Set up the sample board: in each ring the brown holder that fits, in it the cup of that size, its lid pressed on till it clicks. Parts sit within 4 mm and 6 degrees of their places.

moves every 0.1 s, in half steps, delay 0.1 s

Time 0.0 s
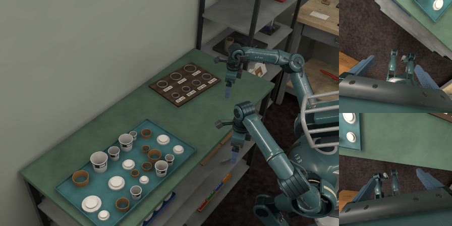C542 R579785609500600500529500596110e651750619 L572777503500600500529500596110e607745440

hold
R500496500 L500496500
R500486500e500486500 L500486500e500486500
R500470500e500468500 L500470500e500468500
R500456500e500458500 L500458500e500458500
R500448500e499456497 L500450500e501456503
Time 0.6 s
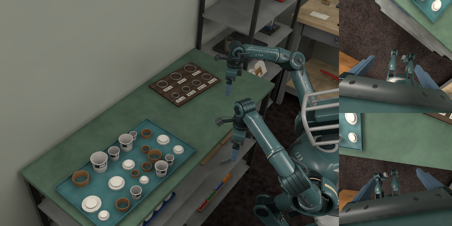C542 R579779609500600500529500596110e651745618 L572771503500600500529500596110e608740440

R500450500e499456497 L500450500e501456503
R500454500e498458499 L500452500e499456502
R500458500e500458500 L500458500e500458500
R500460500e502458501 L500460500e500458500
R500460500e500458500 L500460500e500460500
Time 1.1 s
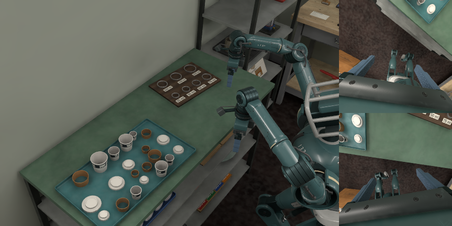C542 R579767609500600500529500596110e651735618 L572760503500600500529500596110e608730441

R500458500e500458500 L500458500e500460500
R500460500e500460500 L500460500e500460500
R500462500e500460500 L500462500e500460500
R500464500e501460503 L500464500e499460497
R500474500e503462506 L500474500e498462495
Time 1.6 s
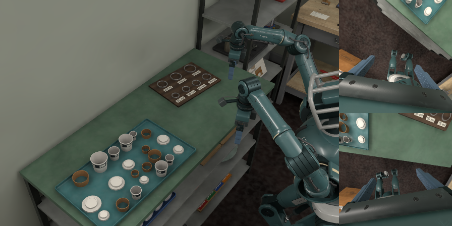C542 R579755609500600500529500596110e651722618 L572748503500600500529500596110e608717441

R500488500e502478504 L500486500e500478496
hold
L500500500
hold
hold
R500498500
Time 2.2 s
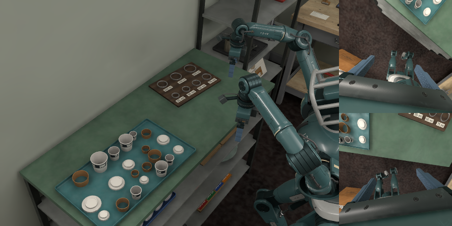C542 R579754609500600500529500596110e651719619 L573746503500600500529500596110e607714440

B503500505
B510501514
B519502526
B527504538
B534505549
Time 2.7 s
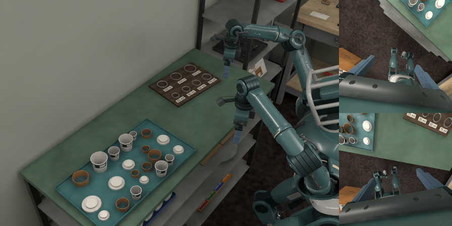C542 R569754605500600500524500597110e643719618 L568746499500600500524500597110e607714438

B540506558
B545506565
B549507571
B553508576
B554509577
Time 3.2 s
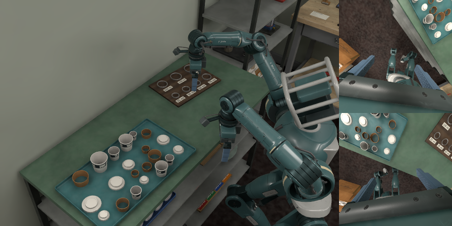C542 R522754576500600500497500600110e588719607 L550746473500600500497500600110e603714424

B554509577
B553509577
B551509574
B547508568
B542507561
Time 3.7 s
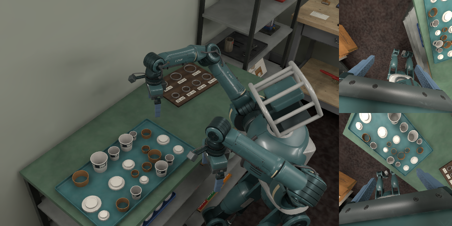C542 R486754536500600500472500596110e546719587 L539746445500600500472500596110e603714412

B536505553
B530504544
B522503533
B514501521
B506500509
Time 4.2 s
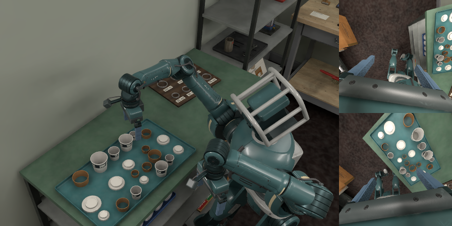C542 R469754505500600500456500590110e515719562 L536746424500600501456499590110e605714402

hold
hold
hold
hold
hold
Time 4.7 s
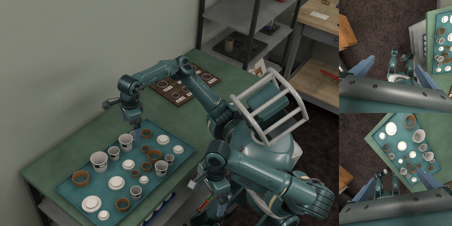C542 R469754505500600500456500590110e515719562 L537746424500600500456500590110e605714402

hold
R499514497e492510507
R498534496500504500460e482520515
R494556494499512502460e478526522
R493570492497520505460e476530526
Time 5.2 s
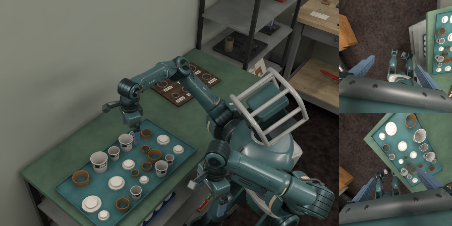C542 R468759505500600500458500591105e513721563 L537746424500600500456500590110e605714402

R494574490498526508466
R494570490497532510500
R494562490497536510500e488520516
R495556493499536511500e485522510
R492552493499536511500e483524509
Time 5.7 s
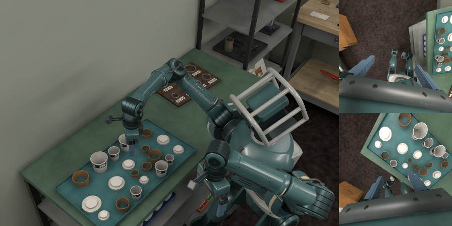C542 R467779502491600499488500599067e508729569 L537746424500600500456500590110e605714402

R492550493499536511500e485520503
R494550494500536512500
R494550494500536512500e489512491
R495550493501536510500e484520488
R492550493501536510500
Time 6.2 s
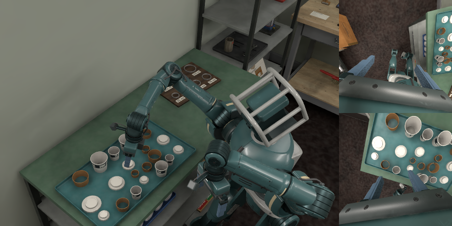C542 R465792500481598505521500598067e504733568 L537746424500600500456500590110e605714402

R492552493503536511500
R493550492503536511500e481520473
R493550492504536509500
R492550493504536509500
R493550492506536510500
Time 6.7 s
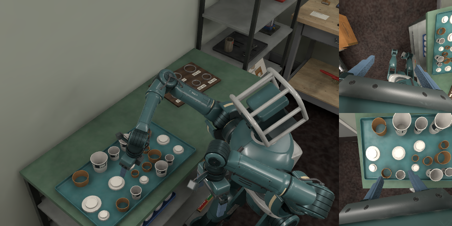C542 R463805499476596514550499587067e500737562 L536746424500600500456500590110e605714402

R494548490506536510500e482528460
R493550489507536508500e480534459
R493554489507536508500
R490558481507536508500
R488562472508534507500e485548434
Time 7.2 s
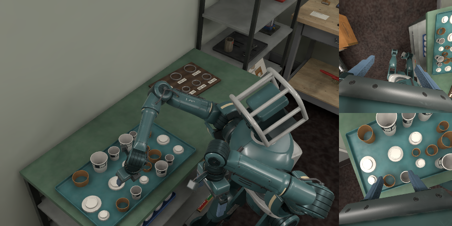C542 R461821495476592530578500563067e495745547 L537746424500600500456500590110e605714402

R483558461507526504500e485560434
R480546454503516502500
R483528461
R490514473
R494504487
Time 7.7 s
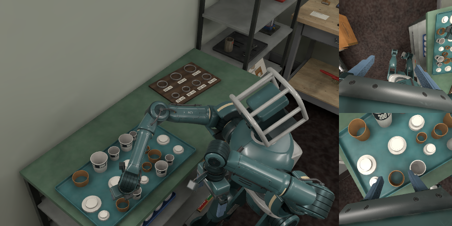C542 R457831485479591537586499551067e493756532 L537746424500600500456500590110e605714402

R498502496499500502500
hold
hold
R500510500
R503522499
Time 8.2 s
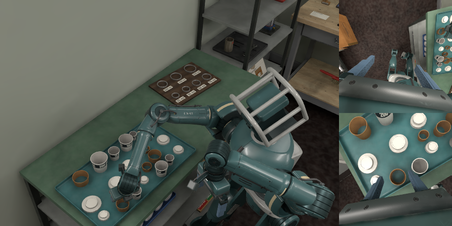C542 R457832485478591536586500551067e493756532 L537746424500600500456500590110e605714402

R503538499
R502548501
R502552501
R500544500
R500528500
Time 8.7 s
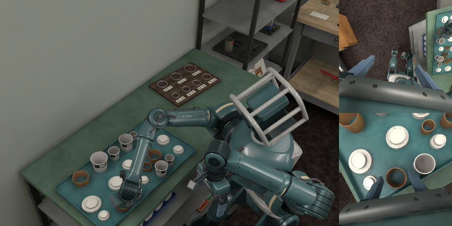C542 R457844485478591537586500551067e492763530 L536746424500600500456500590110e605714402

R500514500
R500504500
hold
R500500500500500500486
hold
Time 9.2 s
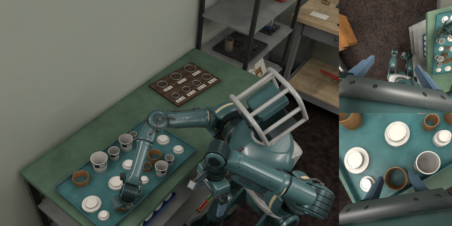C542 R457846485478591536586500551064e492764529 L537746424500600500456500590110e605714402

hold
hold
hold
hold
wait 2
R502486501
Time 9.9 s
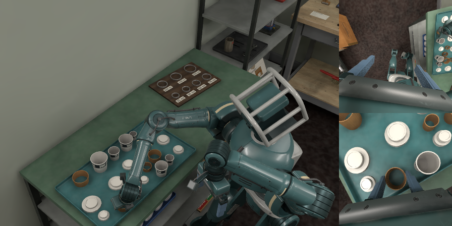C542 R457846485478591536586500551053e492764529 L537746424500600500456500590110e605714402

R502468501
R501442503
R502426508
R505424535
R511434566
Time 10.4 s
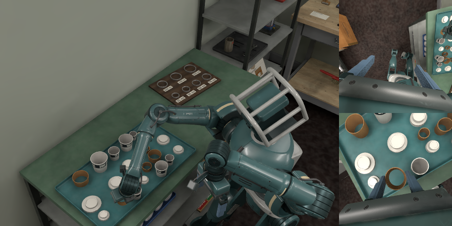C542 R458830488478590536586500551053e493755536 L537746424500600500456500590110e605714402

R516460590
R517486604
R518500607e502500609
R518500609501502498500
R518500609
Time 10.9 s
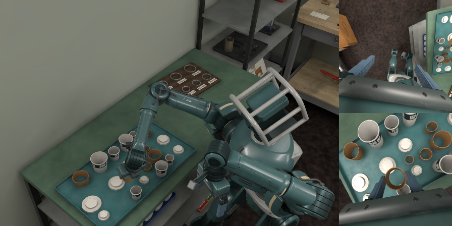C542 R463825515478591536586500551053e494750564 L536746424500600500456500590110e605714402

R518500607e523520610
R518500607e530530609
R517500608500502500500e540532608
R519500608
R520502606501502498500
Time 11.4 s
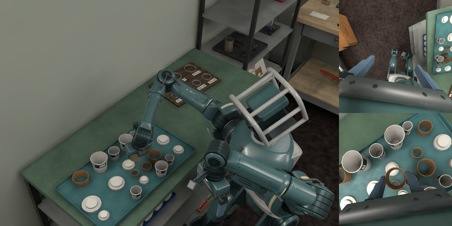C542 R468825544478591536586501550053e505757594 L537746424500600500456500590110e605714402

R518502607e562560593
R518500607502502501500e573566590
R518500609502504501500
R518500607
R518500607
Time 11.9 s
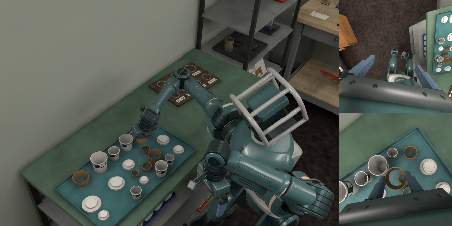C542 R473825573479591537587501549053e525775616 L537746424500600500456500590110e605714402

R518502609
R519502608500502500500e592550536
R518500609e590536528
R517500608503502499500e583530520
R515500607e577522514
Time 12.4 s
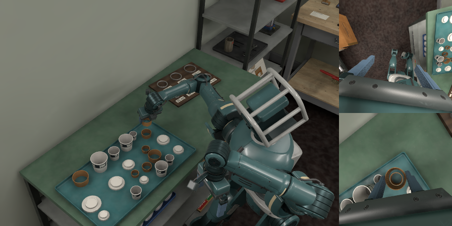C542 R479825603480591537588500548053e550789625 L537746424500600500456500590110e605714402

R516500606502502501500
R519500608
R518500607500502500500e555516501
R517500608500502500500e547518499
R517500608e538510498
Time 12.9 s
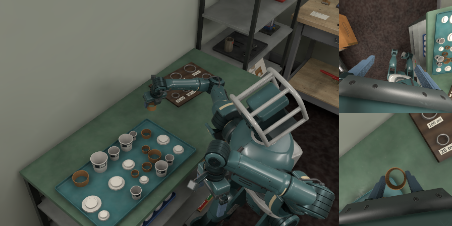C542 R484824632480590538589500546053e567793626 L537746424500600500456500590110e605714402

R518500607502502501500e531504499
R519500608e522502498
R519500608e514500499
R517500608e504498500
R518502607e499494502
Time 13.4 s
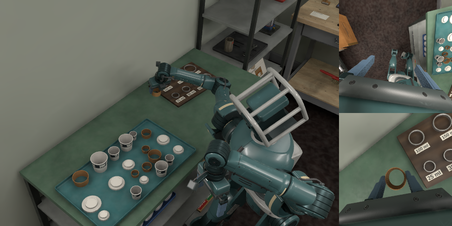C542 R490824661480590538589500546053e572793626 L537746424500600500456500590110e605714402

R517506608502502501500e489492503
R516510606e482492504
R514518605e473494503
R514528600e467496502
R512540580
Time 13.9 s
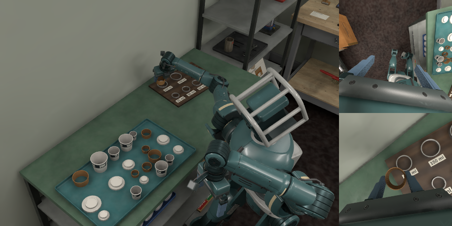C542 R495828690481590538589500545053e567792626 L537746424500600500456500590110e605714402

R509546558
R503540531
R499530511
R497514501
hold
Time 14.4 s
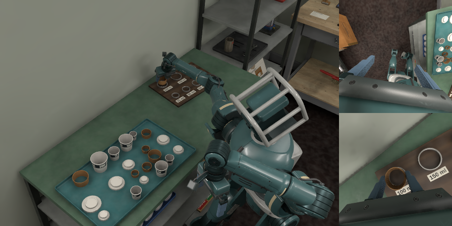C542 R497837698481590539589500545053e563792626 L537746424500600500456500590110e605714402

hold
R502506501
R503514502501500498500
R502520501
R500520500
R500514500
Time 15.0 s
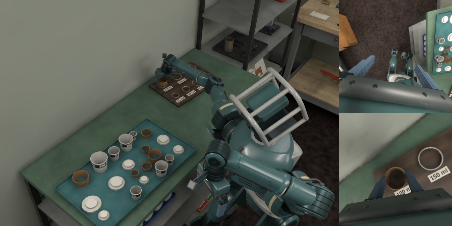C542 R497840698481590540589499545053e563793626 L537746424500600500456500590110e605714402

R500508500
hold
hold
R500500500500500500516
hold
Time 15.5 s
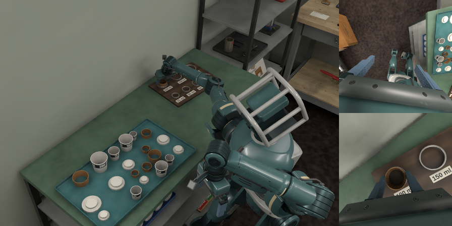C542 R497842698481590540589499545054e563793626 L537746424500600500456500590110e605714402

hold
hold
R500496500
R500478500e500500500
R498458496
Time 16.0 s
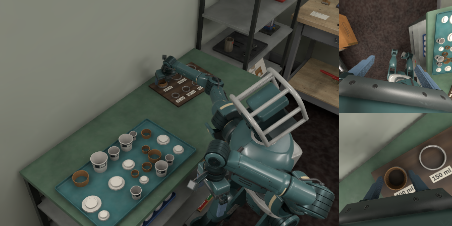C542 R497841698481590539589499545069e563793626 L537746424500600500456500590110e605714402

R487446474
R475442447500500500503
R464456422500502500500e512498500
R458476407e505506498
R458492400e503506499
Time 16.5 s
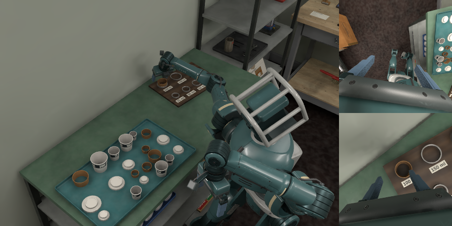C542 R491828685481590540590499544072e565791626 L537746424500600500456500590110e605714402

R462500398498502499500e498504499
R465502395e494502499
R468502394500502500500e491500500
R472502392499504502500e484498500
R476502392e479498500
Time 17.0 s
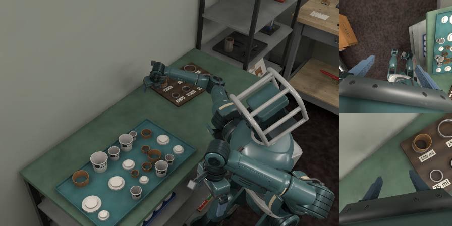C542 R481828657482590540591499542072e564792626 L537746424500600500456500590110e605714402

R479502391498502499500e475494500
R483502392498502499500e469492498
R488500392498502499500e469492498
R492500392498504499500e463490497
R498500391e459488495
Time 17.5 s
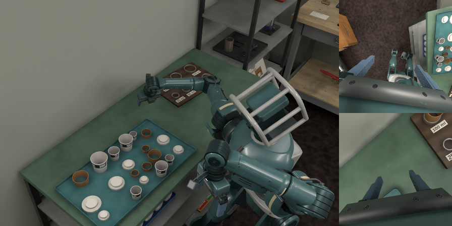C542 R476829631482590540591500540072e558790626 L537746424500600500456500590110e605714402

R499500392498502499500e453480494
R504500392498504499500e448480491
R509500390
R513498392499502502500
R519502394500504500500
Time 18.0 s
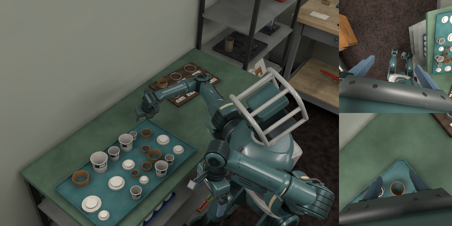C542 R476829598484590540593500538072e541784623 L536746424500600500456500590110e605714402

R522500393
R524500394498502499500
R530500395497502501500
R533500397498504499500
R536500396e422454439
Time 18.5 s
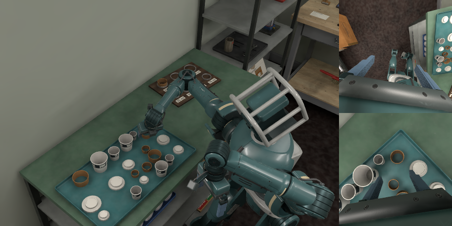C542 R483829569485590540594500535072e521774613 L537746424500600500456500590110e605714402

R538500400e425456430
R542500402499502502500
R545502401
R542502414498502499500
R536502428
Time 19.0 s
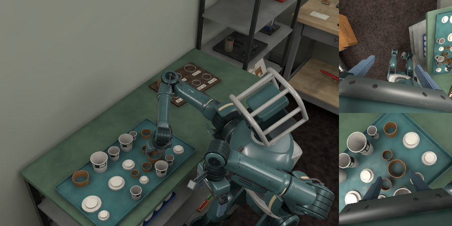C542 R493829542485590541594500534072e502764592 L537746424500600500456500590110e605714402

R526504450
R515504469
R507502488
hold
R500500500
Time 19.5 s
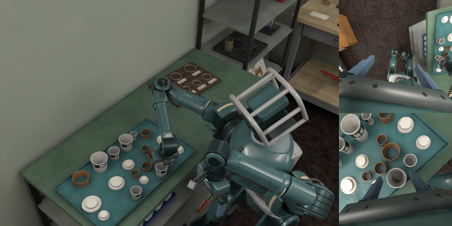C542 R498830533486591540594500533072e497763584 L537746424500600500456500590110e605714402

hold
R498502499
R498512499
R498524499e496502491
R498536499
R498540499
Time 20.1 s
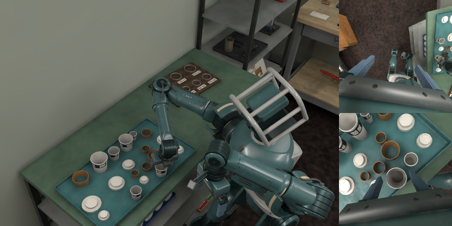C542 R498834532486591540594500533072e496764582 L537746424500600500456500590110e605714402

R500532500
R498516499
hold
hold
R500500500498500499483
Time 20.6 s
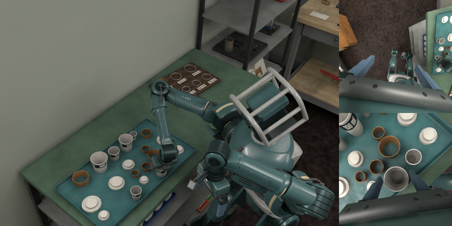C542 R498839532486591540594500533072e496766581 L537746424500600500456500590110e605714402

hold
R502500501500500500500
hold
R500500500
hold
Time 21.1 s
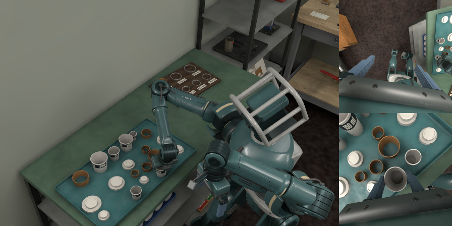C542 R498839532486591540594500533056e496766582 L537746424500600500456500590110e605714402

hold
R500486500
R499468502
R494444510
R488428521
R478428543
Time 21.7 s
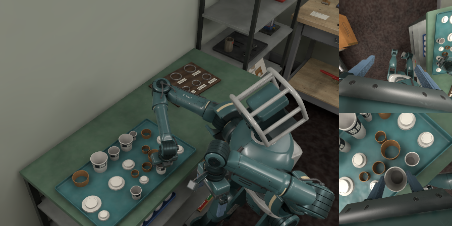C542 R497832533486591539594500533056e497764584 L537746424500600500456500590110e605714402

R467436566
R459456585
R456478594
R455492599
R458498603
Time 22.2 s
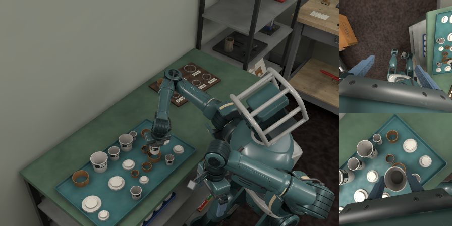C542 R487818554486591539594500533056e515768608 L537746424500600500456500590110e605714402

R461500605
R466500605
R469500604
R472502606e566544533
R476502606e562542528
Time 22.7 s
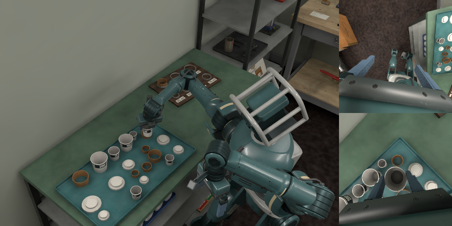C542 R479818580486591539594500533056e530777619 L537746424500600500456500590110e605714402

R480500608e557540521
R484500608e553530516
R489500609e553512516
R493500609e551500515
R497500611e544502511
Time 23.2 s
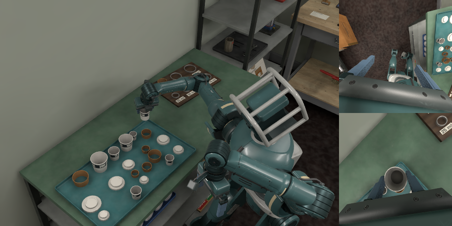C542 R475818612486591540594500533056e548785625 L537746424500600500456500590110e605714402

R501498608e542512508
R505500609502500501500e538510506
R510500607e530510503
R515500607e529512502
R518500607e524508502
